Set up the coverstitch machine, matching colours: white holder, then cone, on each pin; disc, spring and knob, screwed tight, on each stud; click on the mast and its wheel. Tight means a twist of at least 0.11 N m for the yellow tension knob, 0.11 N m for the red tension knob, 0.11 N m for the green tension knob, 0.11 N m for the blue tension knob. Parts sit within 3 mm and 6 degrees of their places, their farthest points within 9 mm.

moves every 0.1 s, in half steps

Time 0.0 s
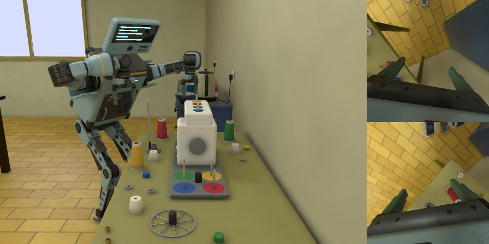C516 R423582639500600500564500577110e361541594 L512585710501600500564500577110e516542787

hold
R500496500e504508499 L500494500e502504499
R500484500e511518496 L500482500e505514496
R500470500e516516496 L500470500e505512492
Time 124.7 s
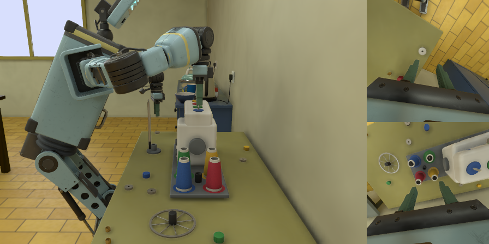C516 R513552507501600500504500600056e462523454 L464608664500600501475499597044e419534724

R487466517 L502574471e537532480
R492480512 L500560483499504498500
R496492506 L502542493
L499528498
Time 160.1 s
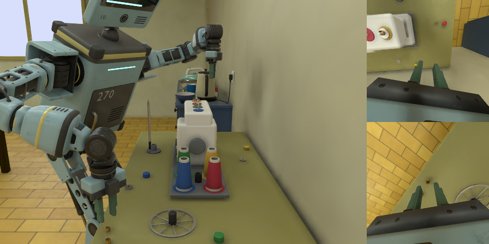C516 R448621434501600502564498577030e374540437 L537547621500600501530499595026e506520686

R500514500
R500504500
hold
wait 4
R500518500
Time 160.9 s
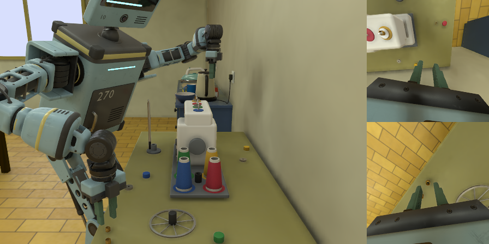C516 R448622434501600501564499577030e374540437 L537547621500600501530499595026e506520686

R500536500
R499538503
R500528500
R500516500
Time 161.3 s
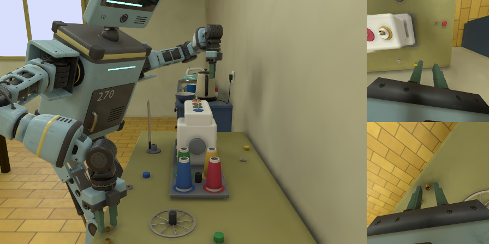C516 R448628434501600501564498576030e376543437 L537547621500600501530499595026e506520686

hold
hold
R500500500498500501470
hold
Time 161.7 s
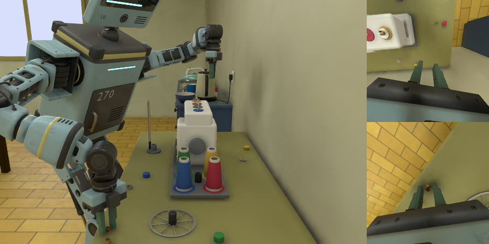C516 R448630434501600501565499576017e376543437 L537547621500600501530499595026e506520686

hold
hold
hold
hold
R501480502502498499500e499488498
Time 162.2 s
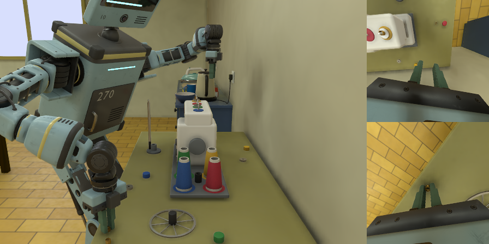C516 R448629434500600501564499577013e376543437 L537547621500600501530499595026e506520686

R505458507e495480498
R516444526500494500500
R527440550500490500500
R537438565500488500500
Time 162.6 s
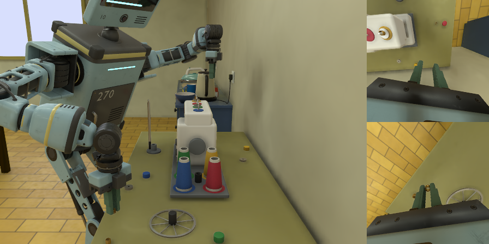C516 R452617442501600501560499580013e376539436 L537547621500600501530499595026e506520686

R541438577500488500500
R544442580500488500500
R545444581501488502500e557490498
R546446583503488501500e564486500
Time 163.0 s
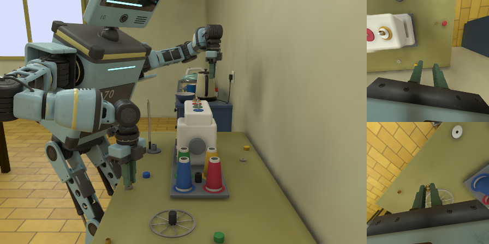C516 R460606457500600501553499585013e386538436 L536547621500600501530499595026e506520686

R548448585502488499500e567486503
R548450585500488500500
R546450585500488500500
R546450585500486500500
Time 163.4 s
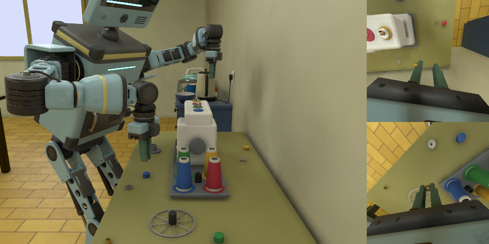C516 R470594476500600501545499589013e402535438 L537547621500600501530499595026e506520686

R546450585500486500500
R548450585500488500500e585478528
R548452585502488499500e585474535
R548452585502488499500e583474540
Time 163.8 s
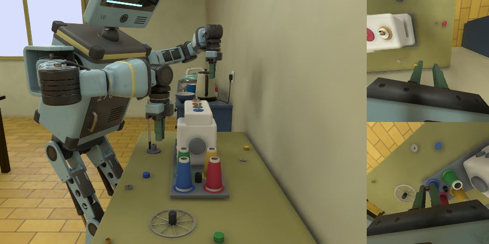C516 R480583494500600501536499593013e420530444 L537547621500600501530499595026e506520686

R546452585500488500500e584476548
R548450585500488500500e579474552
R548452585500486500500e574474556
R546452585500486500500e573472565
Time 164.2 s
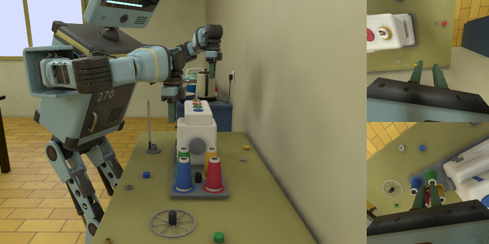C516 R491571516499600501525499597013e438525455 L537547621500600501530499595026e506520686

R547452587500488500500e569468571
R549454586500488500500
R549456586501488497500
R549456586501488497500
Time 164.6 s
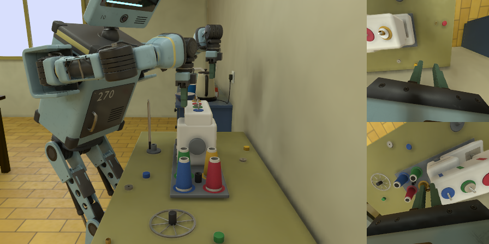C516 R500562533499600501517499599013e452518472 L537547621500600501530499595026e506520686

R549458586500488500500
R550462588500488500500
R546470585499488498500
R539488571499488498500
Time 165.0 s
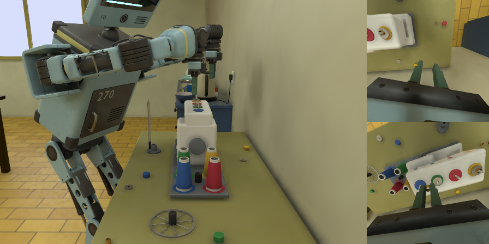C516 R511554554499600501507499600013e462513492 L537547621500600501530499595026e506520686

R528510552499492498500
R517522528501496497500
R505524507502498499500
R499516498
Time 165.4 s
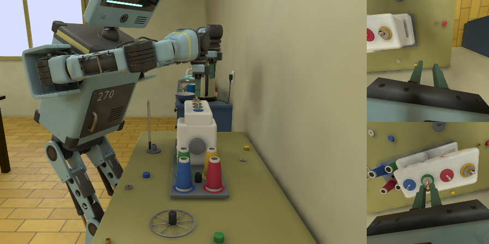C516 R514558559499600501503499600013e464515500 L537547621500600501530499595026e506520686

hold
hold
hold
hold
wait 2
